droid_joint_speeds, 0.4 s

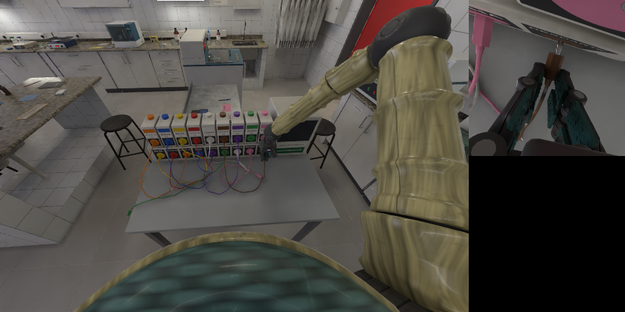R joints 120 21 18 105 -79 -24 64, 759 -232 66, 20 0 -98, 0 -100 0, 16. Torso joints 730. Camera 128 -6 777, 67 -5 -74, -7 -100 0

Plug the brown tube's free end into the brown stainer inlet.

[-0.07, 0.03, 0.09, -0.17, 0.16, -0.10, -0.22, 1.00, 0.001]
